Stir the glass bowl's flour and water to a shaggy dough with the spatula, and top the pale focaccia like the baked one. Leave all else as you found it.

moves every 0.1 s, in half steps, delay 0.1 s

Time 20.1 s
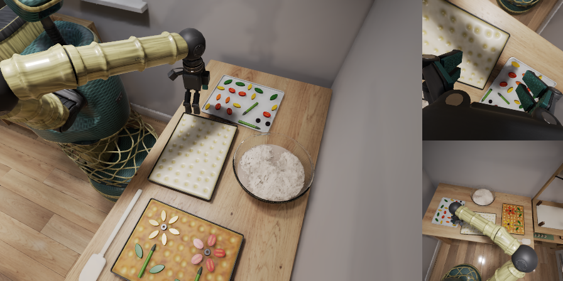C556 R481662405499600500522500598112e386578336

hold
R500496500
R500486500e500488500
R500474502e500474500
R500464502e500462500
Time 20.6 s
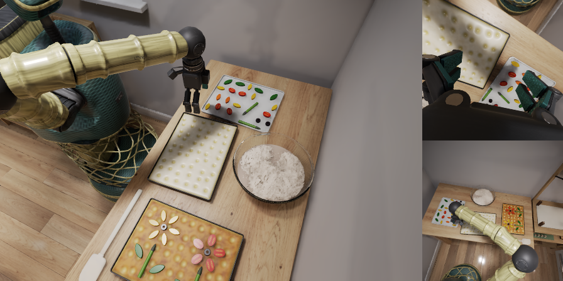C556 R481659405499600500522500598112e386575336

R500456502e500458500
R500446500e496454502
R500452500e498456502
R500458502e500460500
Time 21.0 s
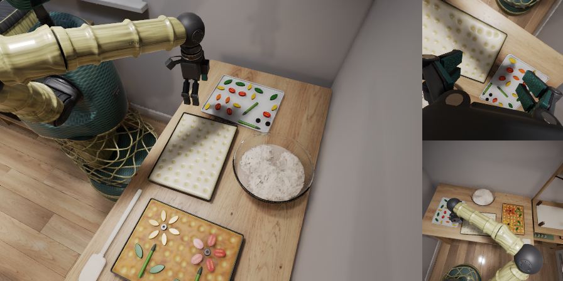C556 R481648405500600500522500598112e385565337

R500460500e500460500
R500460500e500460500
R498458502e500460500
R498462502e500460500
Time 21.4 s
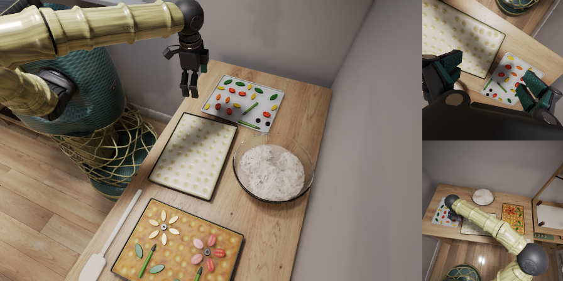C556 R481639405499600500521500598112e386557337

R500462500e500460500
R500460500e500460500
R500458500e500460500
R500462502e502460500
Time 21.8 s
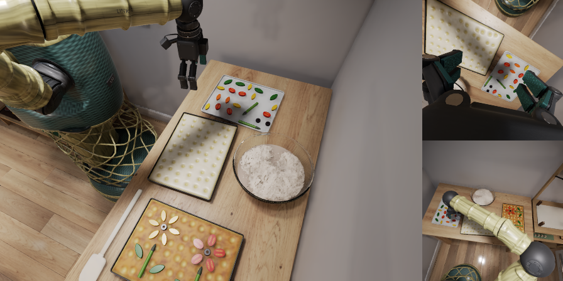C556 R481631405499600500521500598112e385548337

R500462502e502460500
R500460500e500460500
R500460500e500460500
R500468502e504462498
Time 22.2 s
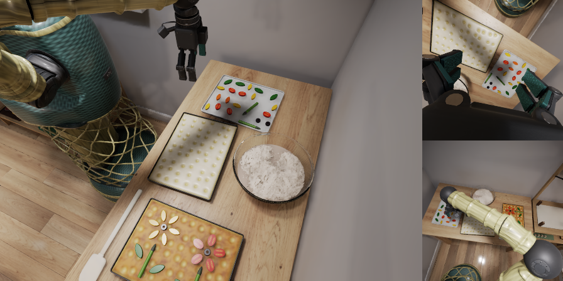C556 R481622405499600500521500598112e386539337

R500480502e504472498
hold
hold
hold
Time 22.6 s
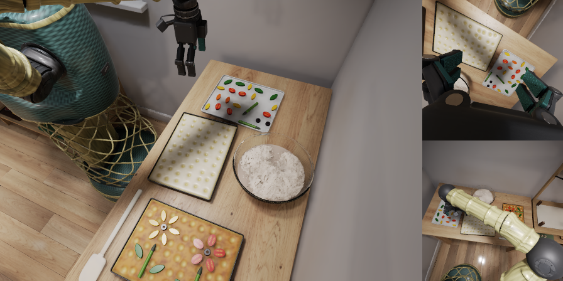C556 R481620405499600500521500598112e386535336

hold
hold
R492506486500508500460
R480516466500516500460
R465528444500526500460
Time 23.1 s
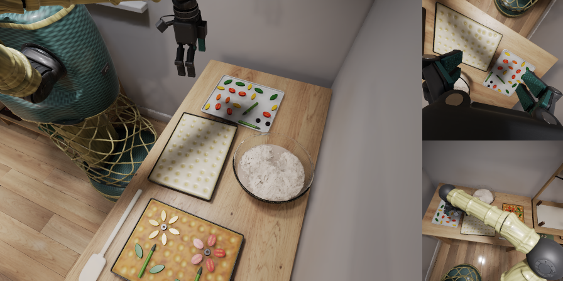C556 R480621403499600500526500597099e383535335

R457536428500536500460e446508461
R449542417500542500464e435512453
R445544409500544500500e430512455
R445546407498544500500e428514457
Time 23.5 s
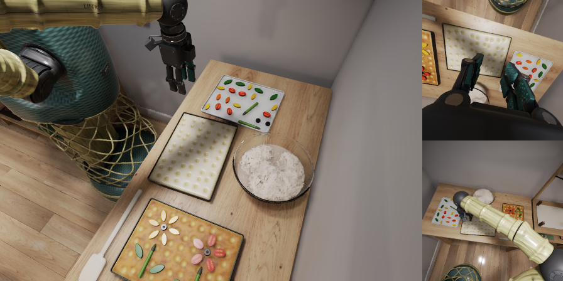C556 R472628389500600501548500588037e373537327

R445546409498546500500e428516461
R445546407498546500500e428516465
R445542409498546500500e428518467
R451534417498542500500
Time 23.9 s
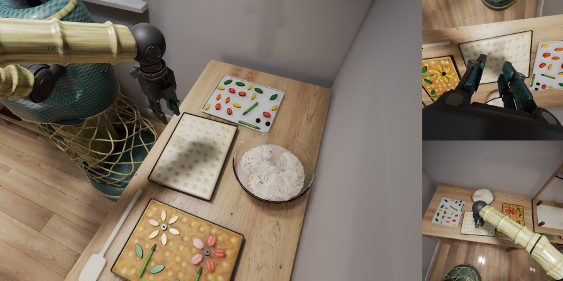C556 R460639368500600501575499566035e357541318

R457528426498536502500e444516479
R461524434498532502500e447546453
R465522440498530500500e451590421
R467520444500526500500e455616410
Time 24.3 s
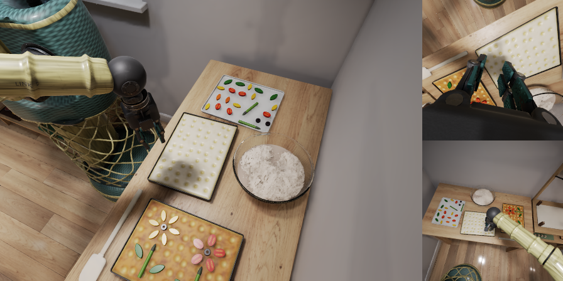C556 R449646350500600500592500540035e341554304

R471518448500524500500e459626416
R471514450498526502500e461630426
R469514450498526502500e461638434
R467516446498526500500e463642444
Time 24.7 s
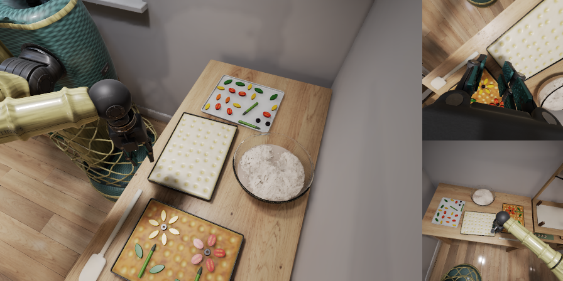C556 R442650338500600501598500521035e331584287

R467518442498528500500e466642454
R467518442498528502500e470642464
R463522440498528502500e470650474
R463524436500528502500e470648484
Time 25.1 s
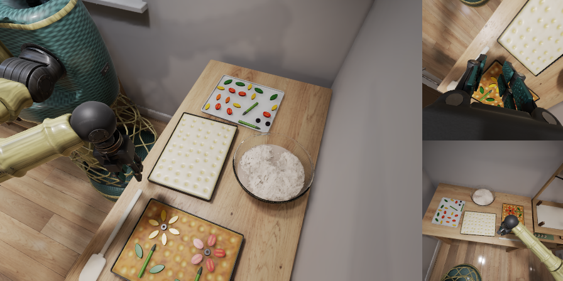C556 R435655326501600500600499500035e323617279

R459530430500528502500e468646494
R455538424498528502500e458634504
R453546423498526502500e456626514
R447556413498526502500
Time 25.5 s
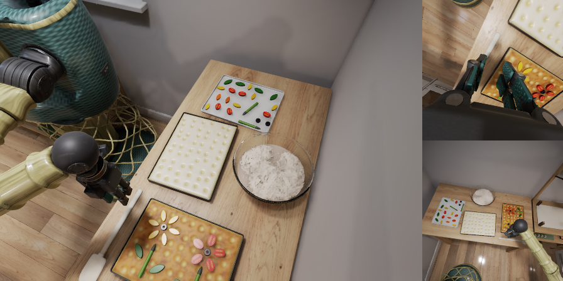C556 R426662311501600501598500480035e315648279

R449560415498522500500
R455562422498516502500
R461554436498512502500e460562526
R472538456496508502500e464522516
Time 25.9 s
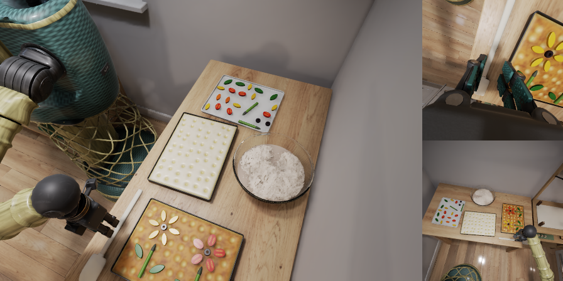C556 R416676293501600502594500465035e306670286

R482522474496504502500e472496506
R494506490
hold
hold
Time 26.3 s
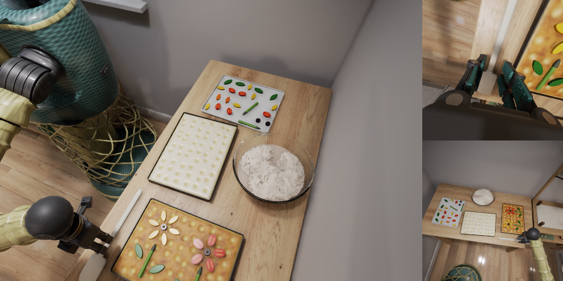C556 R412681287500600501593500463035e302669287

hold
hold
R500500502
R500500502
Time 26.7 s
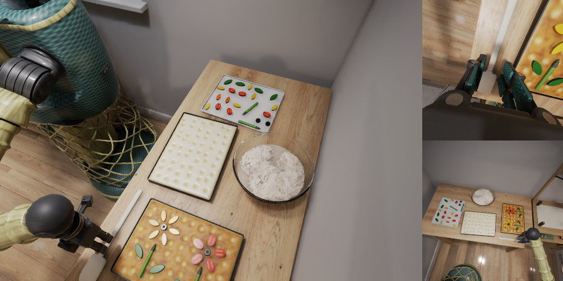C556 R413680288500600500593500463035e302669287

hold
hold
hold
hold
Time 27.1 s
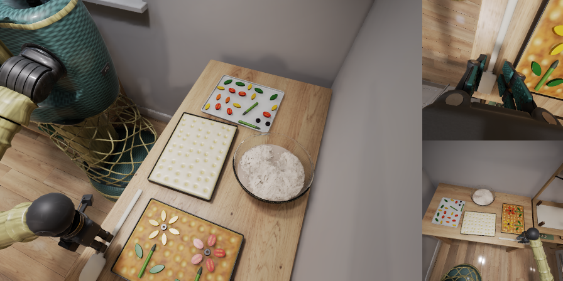C556 R413680288500600500593500463035e302669287

R502510502e490488500
R502522504e482480500
R500534504e478480502
R500540502e478482502
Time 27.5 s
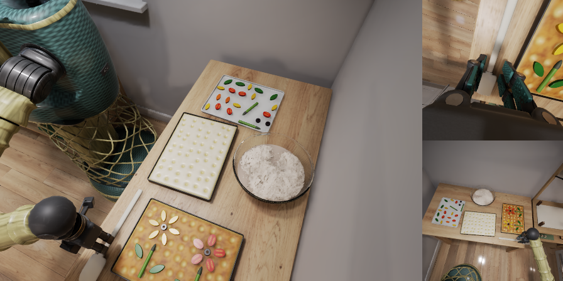C556 R413684288500600500593500463035e299666287

R500536500e482486502
R500526502e486492502
R500514500e492496502
hold
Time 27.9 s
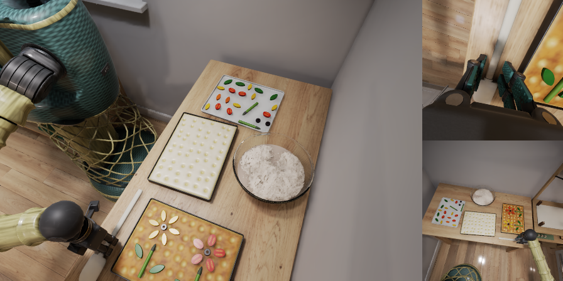C556 R413691288500600500593500463035e296663287

hold
hold
hold
hold
R500500504
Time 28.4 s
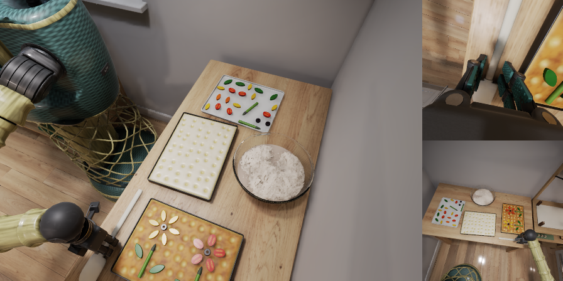C556 R413691288500600500593500463035e296663287

R500506502
R500510500
R500510500
R500510502
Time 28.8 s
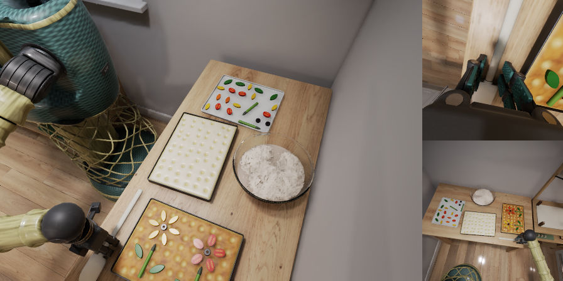C556 R413693288500600500593500463035e296664287

R500510502
R500498502
hold
hold
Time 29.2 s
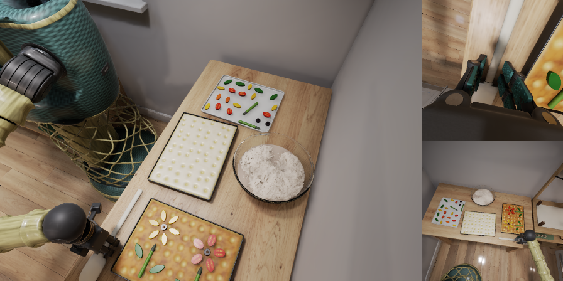C556 R413694288500600500593500463035e296664287

hold
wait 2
R500498502500500500465
hold
hold
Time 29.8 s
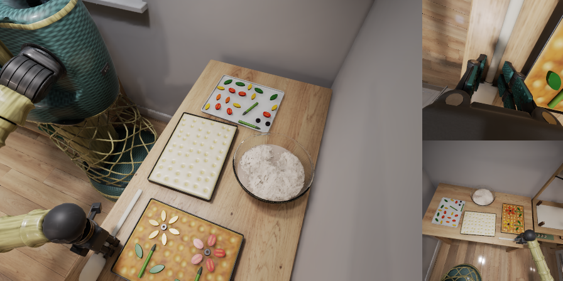C556 R413694288500600500593500463031e296664287

hold
hold
R500488502
R500470502
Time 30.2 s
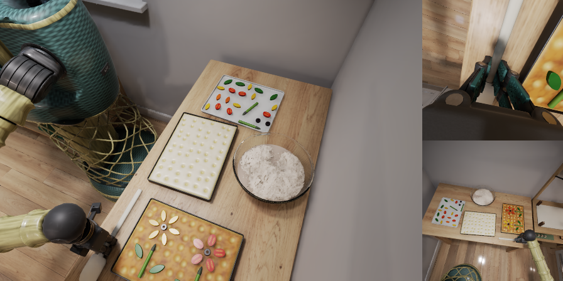C556 R413694288500600500593500463016e296663287

R502446500
R502426500e512464488
R508416506502500500500e518452484
R520412514504502498500e530456482
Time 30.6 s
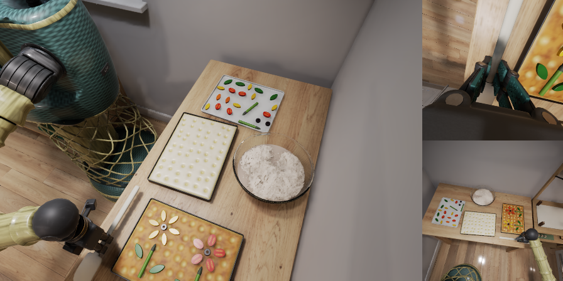C556 R413681287500600500593500463016e299657285

R542418522508504496500
R568426531512506494500
R584434539516508494500
R590438543518510492500
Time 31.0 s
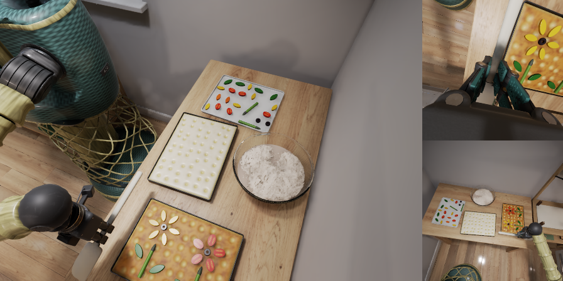C556 R424664292504600507591500459016e311643280

R586442541518510490500
R578446537516510490500
R562458529512508492500
R544472522508504494500
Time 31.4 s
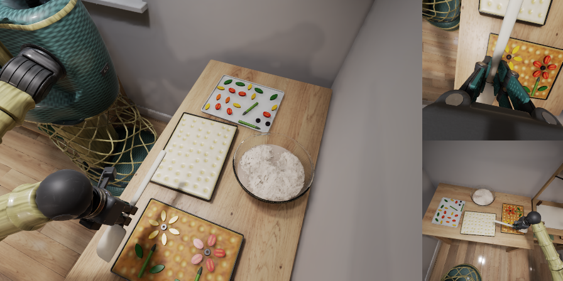C556 R440653300509598518588500453016e321631278

R524486510506502496500
hold
hold
hold
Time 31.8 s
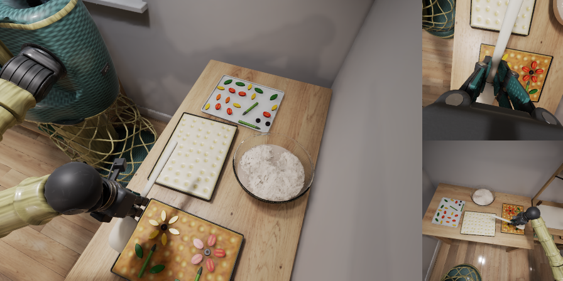C556 R447649303512597522588500452016e325626277

hold
hold
hold
R500496506
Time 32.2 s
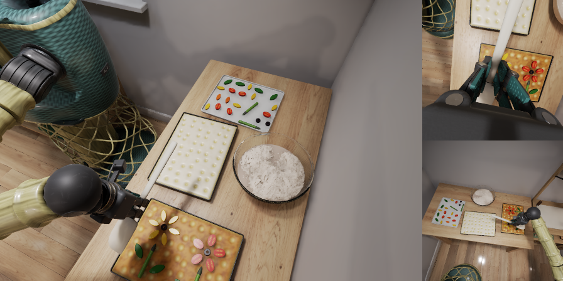C556 R447649302512597522588500452016e325626277

R500498506
hold
hold
hold
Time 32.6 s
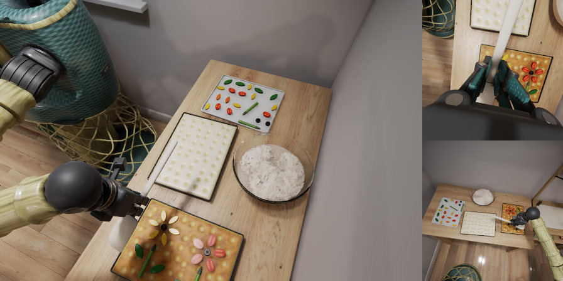C556 R447649303512597522588500452016e325626277

R518494508504502498500
R538488520510506494500
R564480531516508490500
R582474541522510484500
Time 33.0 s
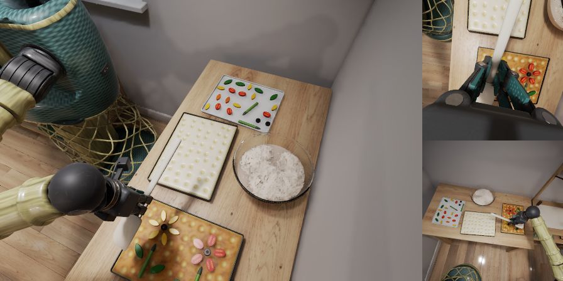C556 R452648305516595527586500449016e329622277

R599470549526510482500
R607470553528512480500
R611470551530512478500
R609470551530512476500
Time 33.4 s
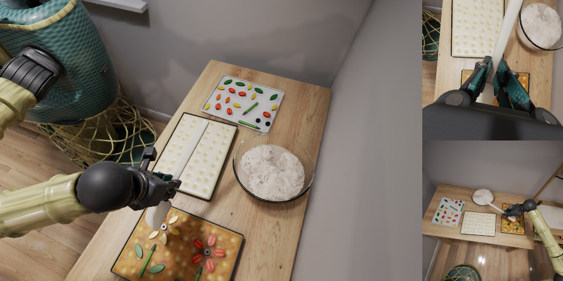C556 R471642314528587541582500443016e338614278

R609472549530514474500
R608474545532514472500
R610476545532512472500
R611478549528512474500
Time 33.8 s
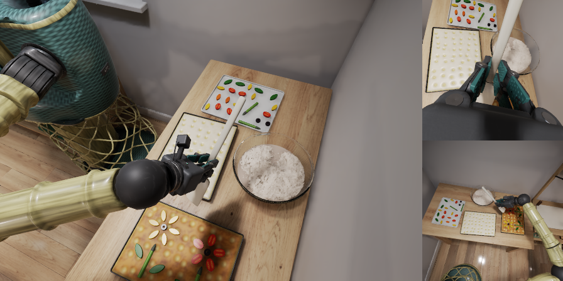C556 R495637325546570555577500436016e350608279

R611484551524514478500
R611490551518512484500e582496515
R611500549512510490500e592492521
R610512545506510494500e592488527
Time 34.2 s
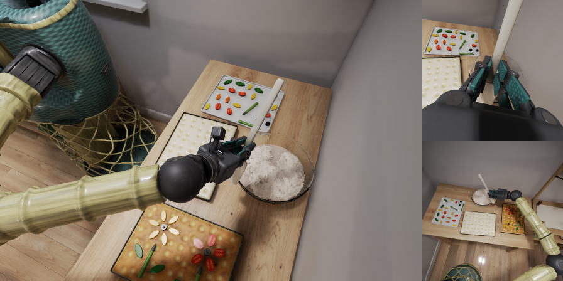C556 R522634337560551562571501429016e371605284

R596520541504510496500
R578530535502508498500
R548548521
R522564510
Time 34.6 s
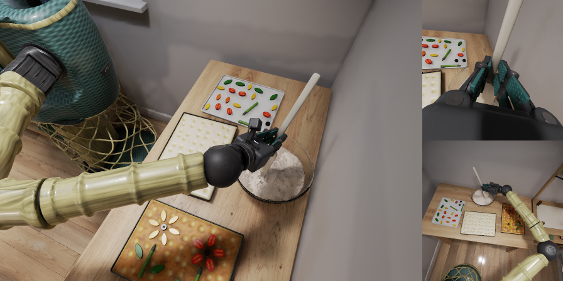C556 R542640345565548559567502426016e387604289

R504560502e508530496
R500544502e504524496
R498522502e502512498
Re502502500
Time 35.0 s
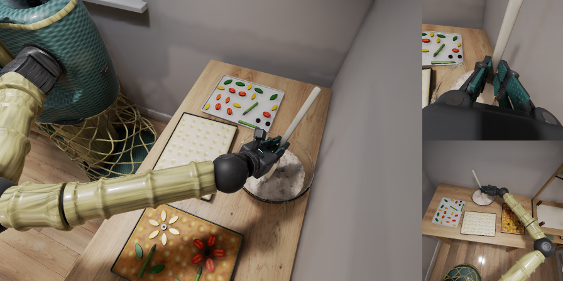C556 R543652345565548559567502425016e388609289

hold
R500498502
hold
hold
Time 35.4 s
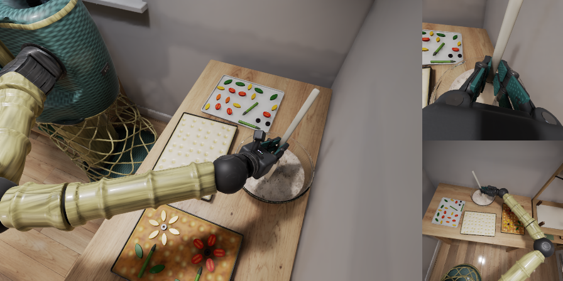C556 R543652345565548559567502425016e388609289

hold
R498500498
hold
R500498500
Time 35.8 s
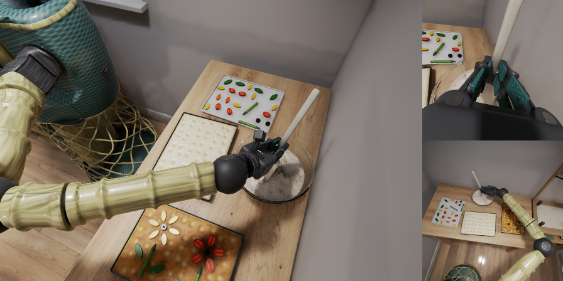C556 R543652345565548559566502425016e388609288

hold
hold
hold
hold
